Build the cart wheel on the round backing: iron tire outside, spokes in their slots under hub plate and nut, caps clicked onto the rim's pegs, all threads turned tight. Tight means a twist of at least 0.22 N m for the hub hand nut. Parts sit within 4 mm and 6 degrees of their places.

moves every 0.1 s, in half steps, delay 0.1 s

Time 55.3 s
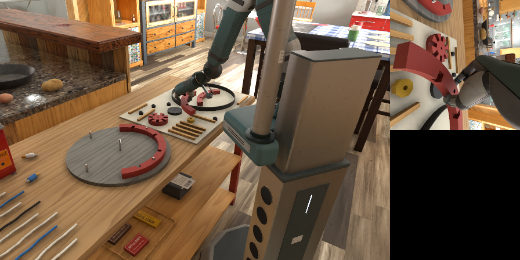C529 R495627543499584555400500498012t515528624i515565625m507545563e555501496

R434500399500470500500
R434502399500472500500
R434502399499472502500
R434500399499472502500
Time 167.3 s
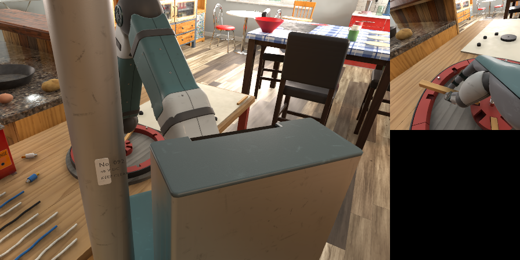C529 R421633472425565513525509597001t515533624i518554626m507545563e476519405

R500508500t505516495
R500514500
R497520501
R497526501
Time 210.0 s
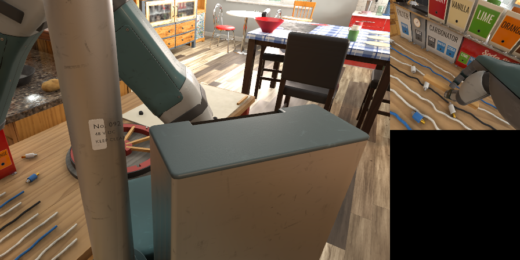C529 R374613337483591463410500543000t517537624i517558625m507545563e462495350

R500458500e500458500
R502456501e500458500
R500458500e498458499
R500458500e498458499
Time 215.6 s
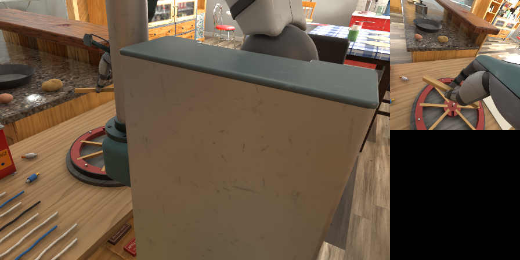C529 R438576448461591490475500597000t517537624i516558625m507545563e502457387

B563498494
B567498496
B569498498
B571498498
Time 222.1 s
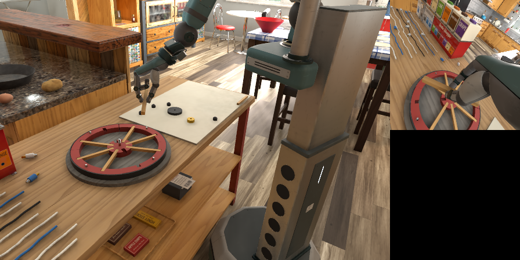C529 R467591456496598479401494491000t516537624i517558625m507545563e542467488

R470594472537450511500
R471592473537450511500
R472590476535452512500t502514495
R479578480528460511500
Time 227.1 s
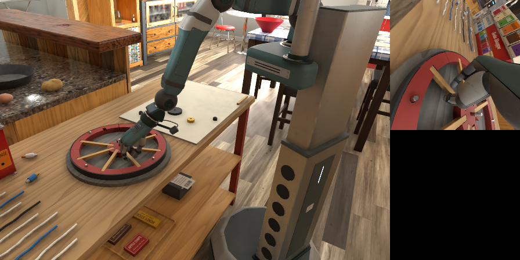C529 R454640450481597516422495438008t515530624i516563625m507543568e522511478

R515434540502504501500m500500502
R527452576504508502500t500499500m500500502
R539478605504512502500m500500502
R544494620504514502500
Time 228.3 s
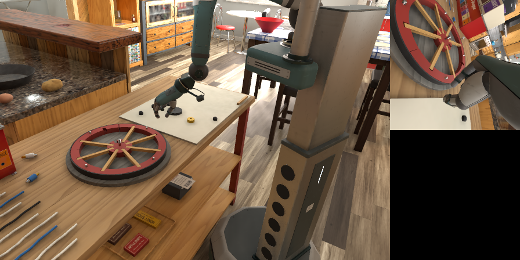C529 R477628509481594529408494461011t515528624i515565625m506544574e523491508

R546502625508522502500
R546502625509522500500
R546500625511524501500
R551500625511524501500
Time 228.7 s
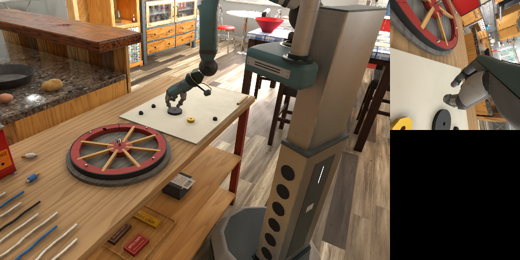C529 R487628534486592537403494476011t515528624i515565625m506544574e524491525

R553500624511524501500
R555500621509524500500
R561502619510524499500
R567502616510524499500
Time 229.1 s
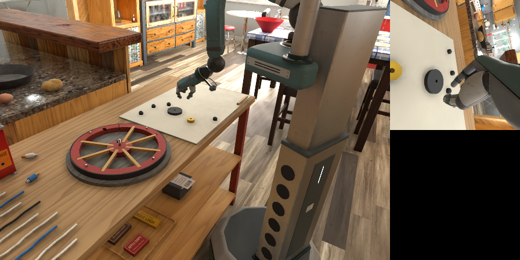C529 R498628560492589545400494493011t515528624i515565625m506544574e530492542

R573500612510524499500
R582500606510524499500
R591500597509524496500
R605500579509524496500
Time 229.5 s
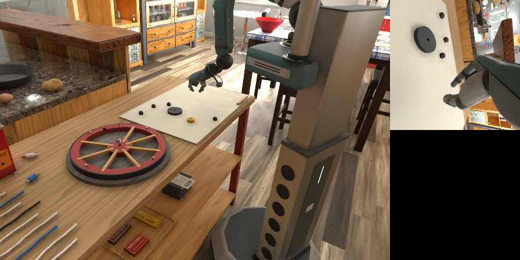C529 R513628583501586551401495510011t515528624i515565625m506544574e539494558

R614500562509524496500
R621502550509524496500
R626502541509524496500
R629500531508526493500
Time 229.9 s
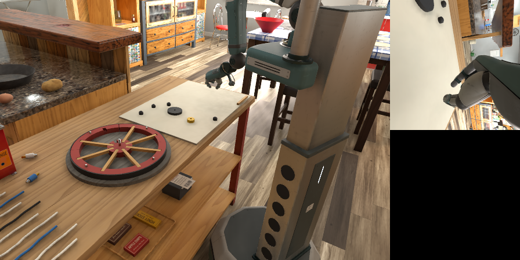C529 R536628596513582555404497527011t515528624i515565625m506544574e551495571

R630500525508526493500
R627506514508526493500
R618516505508524493500
R580536503506516494500
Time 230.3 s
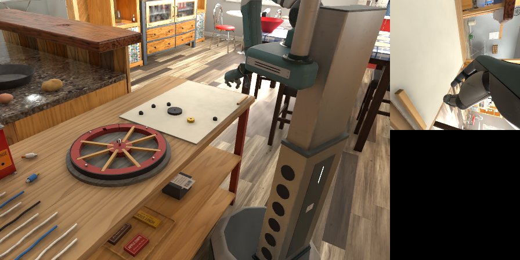C529 R563628601526579556410499544011t515528624i515565625m506544574e567499582

R542556502502508496500
R515554501
R504540500
R503520499
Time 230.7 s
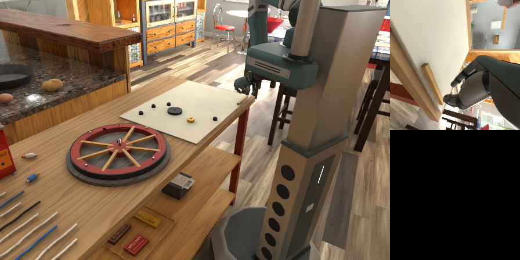C529 R574637601533576556414500551011t515528624i515565625m506544574e573511588

R500508500500500500500
hold
hold
R500512500
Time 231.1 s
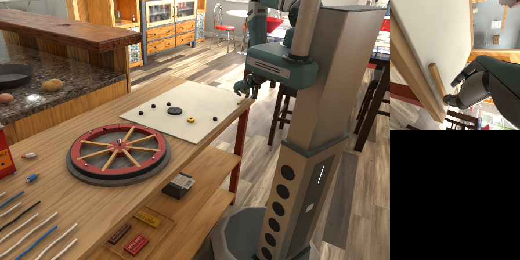C529 R574640601533576556414500551011t515528624i515565625m506544574e573514589

R500524500
R500526500
R500520500
hold
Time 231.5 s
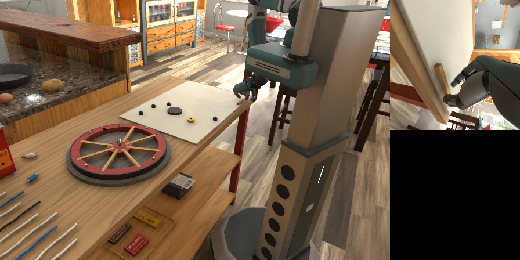C529 R574644601533576556414500551011t515528624i515565625m506544574e573518589

hold
R500500500
Rt500505500i500495500
hold
Rt500505500i501495500
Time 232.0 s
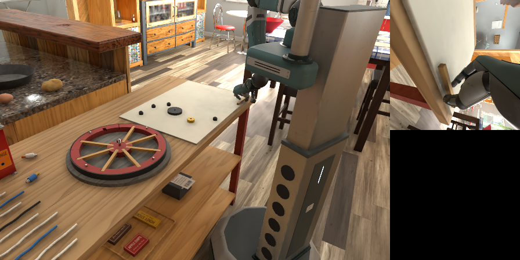C529 R574645601533576556414500551010t515529624i515564626m506544574e573520589

Rt500505500i501494500
Rt500505500i501495500
Rt500505500i500496500
Rt501505498i501494498
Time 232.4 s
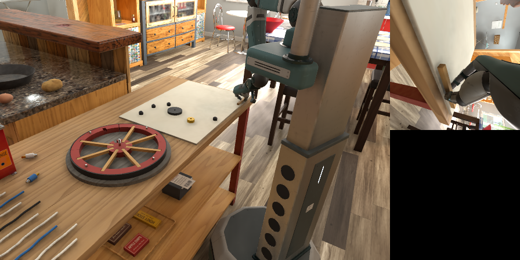C529 R574645601533576556414500551002t515535625i516559626m506544574e573520589

Rt501511496i502488495m501500497
Rt502515494i503484493
Rm500500497
Rt501516494i502485494m500500497
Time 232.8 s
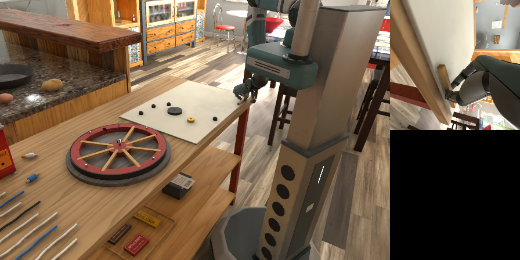C529 R574645601533576556414500551000t515535624i517557625m506544572e573520589

Rm500500497
Rm500500497
hold
Rt502516495m500500497
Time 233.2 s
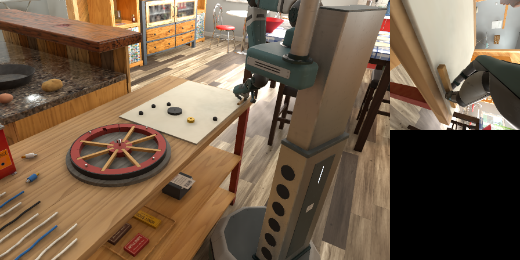C529 R574645601533576556414500551000t515536624i516557625m506544568e573520589

R500490500
R500472500
R497448496500498500500m500500497
R491426491500496500500
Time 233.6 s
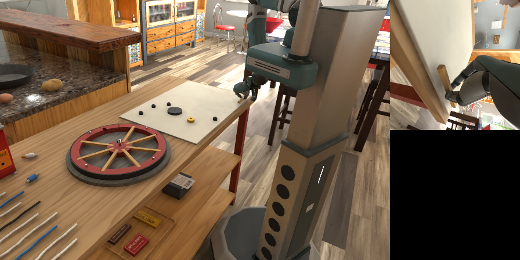C529 R574641601533576556414500551000t515536624i516557625m506544566e573517589

R469430474499488502500
R435454447497478501500
R412480427496468503500
R401494422496464503500
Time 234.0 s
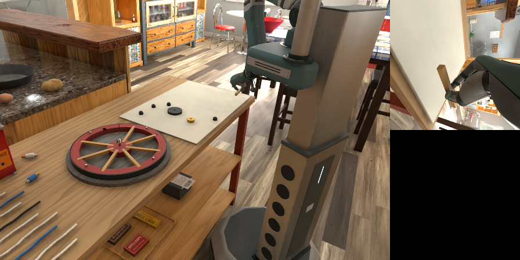C529 R564629593526577558409500541000t515536624i516557625m507544563e567504584

R400498421496462503500
R399500418495462504500
R397500417494462503500
R397500417495462502500
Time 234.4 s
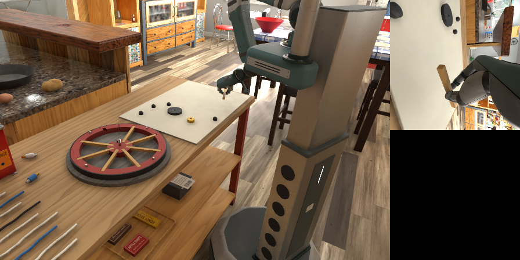C529 R543629577509579560401499515000t515536624i516557625m507544563e547503571

R397498417495464502500
R397500417495464502500
R395500416495466502500
R395500416495468502500
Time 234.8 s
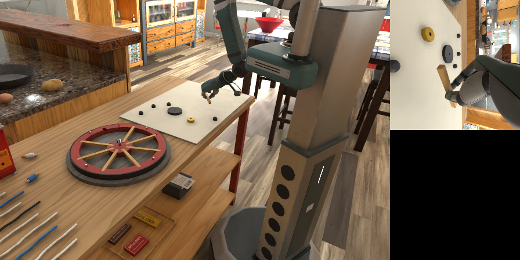C529 R522629561493581558401499489000t515536624i516557625m507544563e532500553

R397498417493470501500
R397498417494472499500
R397498417494474499500t503516494m500501499
R395498416493476501500
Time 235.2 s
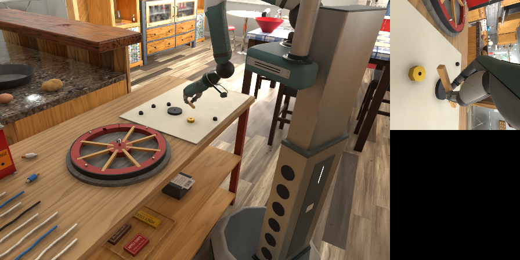C529 R500629544482583552405499469000t515536624i516557625m507544563e525496535

R397498417496478500500
R398498415494480499500
R398498415494482499500
R398498415494484499500
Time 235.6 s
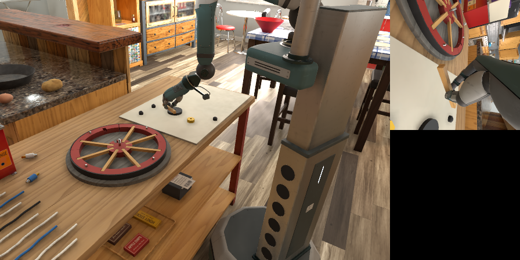C529 R478628527475585546411498455000t515536624i516557625m507545563e522494520

R400498416496486500500
R400498416496486500500
R399498418496488498500
R397498417495490497500
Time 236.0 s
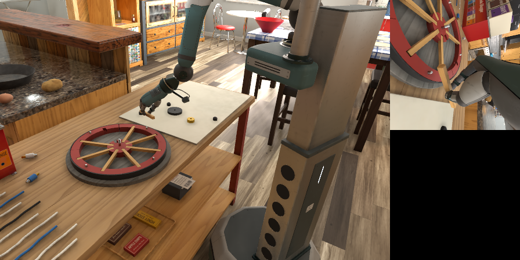C529 R456628510471587540416497446000t515536624i516557625m507545563e520497509

R400498416495490497500
R403498418496490500500
R412500427496492500500
R426504439
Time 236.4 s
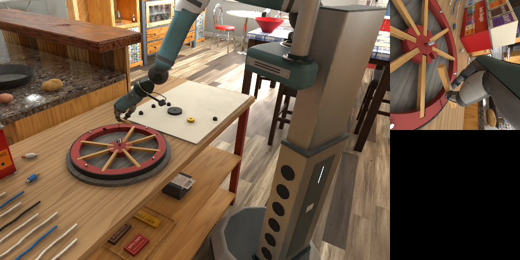C529 R435628494471589536420497440000t515536624i516557625m507545563e518504501

R450514457498496499500
R477524479
R495524493499500502500
R501514498
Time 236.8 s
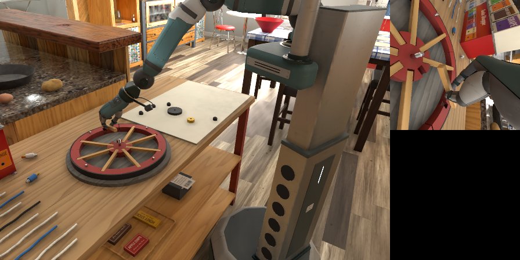C529 R426632486471589534421498438000t515536624i516557625m507545563e517514497

R500506500
hold
hold
hold
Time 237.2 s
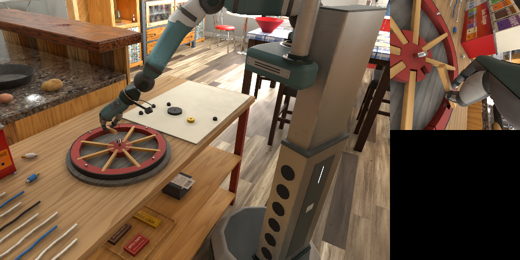C529 R426633486470589534421497439000t515536624i516557625m507545563e517516497

R501500503497504496500
R503502504494508494500
R501502503496506495500
R502502501
R500504500
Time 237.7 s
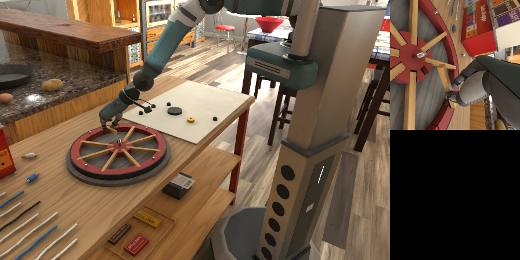C529 R427634487474591532419497442000t515536624i516557625m507545563e516516497

R502508501
R500514500
R501518498
R501518498
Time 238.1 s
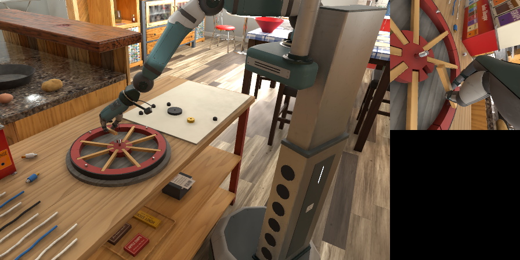C529 R427635487474591532419498442000t515536624i516557625m507545563e516518497

R502514501
R500508500
R500504500
hold
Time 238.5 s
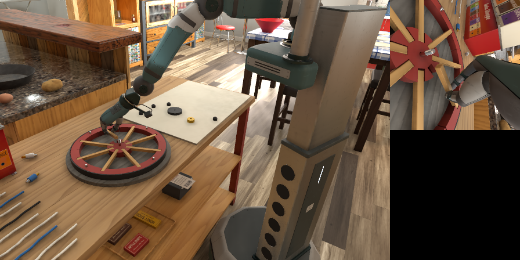C529 R427638486474591532419498441000t515536624i516557625m507545563e516521497

hold
R500502500
R500504500
R500506500
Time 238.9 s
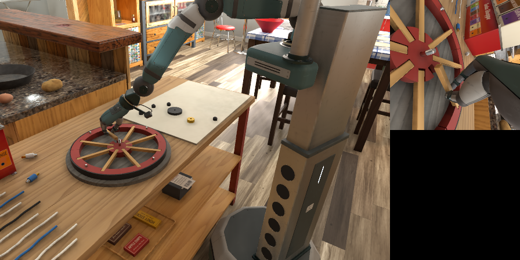C529 R427639486474591532419498441000t515536624i516557625m507545563e516521497

R502508501499500502500
R502510501
R500512500
R500510500
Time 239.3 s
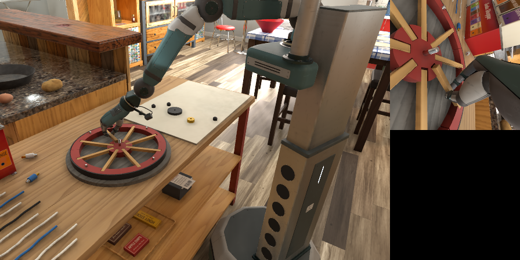C529 R427641486473591532419497442000t515536624i516557625m507545563e516522497

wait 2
Rt502512496i502489496
Rt501504499i501496499
Rt500499500i500501500
Rt500497500i499503500
Rt500495500i499504500
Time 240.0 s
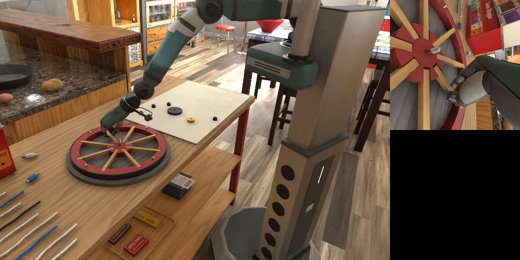C529 R427642486473591532419497442003t515534624i516559625m507545563e516524497

hold
Ri500503500m500500502
Ri500502500m500499505
R500496500m500499508
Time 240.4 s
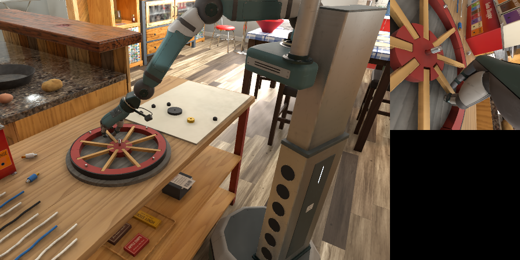C529 R427642486473591532419497442009t515530624i515562625m507545564e516524497

R500482500m500499504
R502464501t500494500i500506500m500498504
R507442508498502499500t500482500i500518500m500499504
R516432520496506498500t500472500i500528500
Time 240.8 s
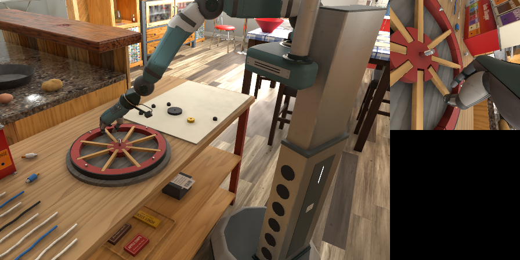C529 R427637487473591532419497442012t515527624i515566625m507543570e516520497

R539448550491516495500t500472500i500527500
R562474579488528493500m500501502
R573492596483534493500
R576498600483536493500
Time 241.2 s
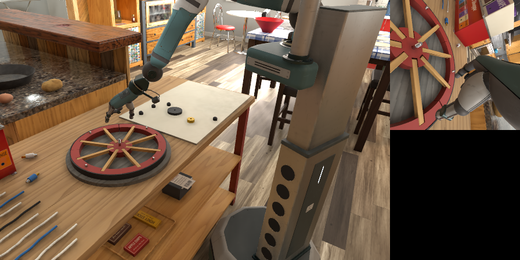C529 R437628498480594529411495454057t515497625i515596626m507543574e518505502

R576498600485536494500
R576498600485536494500
R577500601485538494500
R576500603484540496500
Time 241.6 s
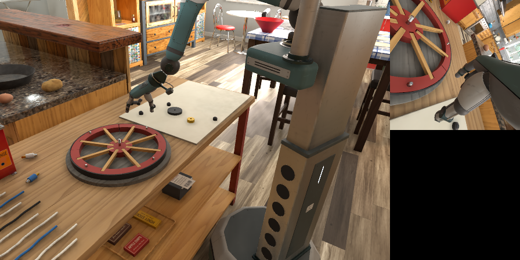C529 R453627518491597521402495480059t515496624i515597626m507544574e520497513

R576500603484542496500
R576500603484542496500
R578500604485544499500
R579502602485544499500
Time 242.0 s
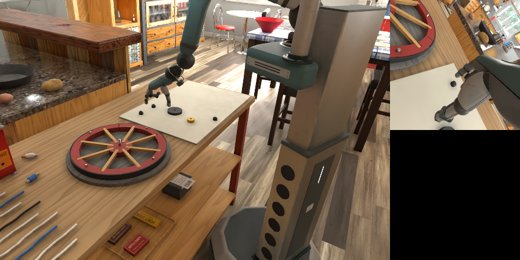C529 R469627538498599511401497511059t515496624i515597626m507544574e524492525

R575508597485542499500
R568518589487540500500
R545538560491526500500
R522552530498512499500
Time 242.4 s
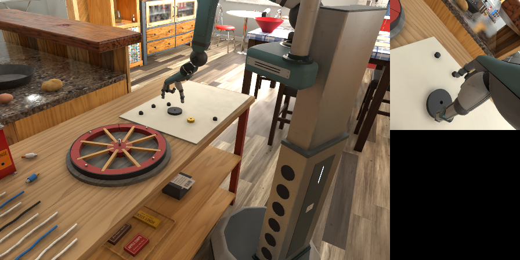C529 R485632557500600500409500541059t515496624i515597626m507544574e529493541

R508550511
R503536504
R502520501500500500500
hold
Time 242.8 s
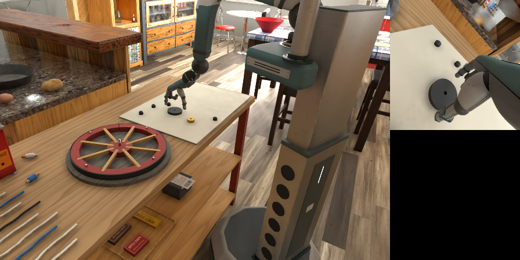C529 R486639558500600500410500543059t515496624i515597626m507544574e527499543

hold
hold
R500508500
R500520500
R499522502
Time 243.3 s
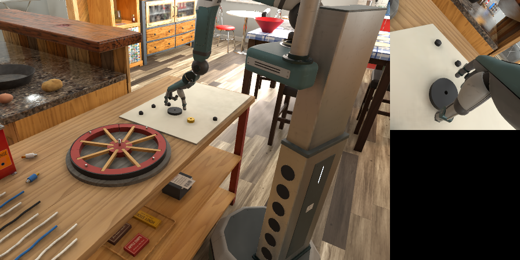C529 R486640558500600500410500543059t515496624i515597626m507544574e527501543

R497520501
R500516500
R500512500
hold
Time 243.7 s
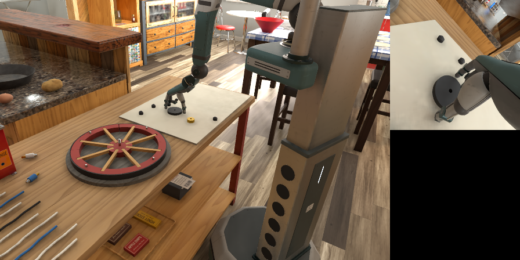C529 R485645558500600500410500543059t515496624i515597626m507544574e526505544

hold
R500500500t500505500i500496500
hold
Ri500496500
Rt500504500i500497500
Rt500504500i500496500
Rt500504500
Rt500504500i500496500
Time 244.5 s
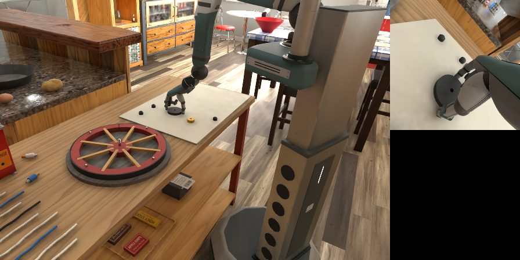C529 R485646558500600500410500543048t515503625i516590626m507544574e525506544

Rt500504500i500496500
Rt500504500
Rt500504500i500496500
Rt499500500i499500500
Rt500513499i500486499m500500498
Rt502528496i502472496m500500497
Rt503539492i504462492m500500497
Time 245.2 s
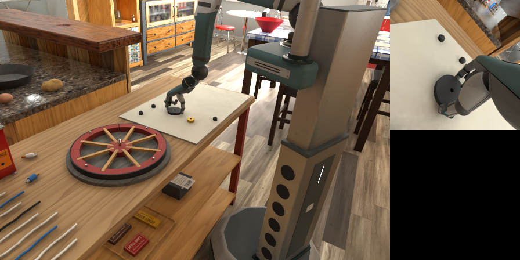C529 R485646558500600500410500543041t515508624i515585625m507544573e525506544

Rm500500497
Rt503539491i504460490m500500497
Rm500500497
Rm500500497
hold
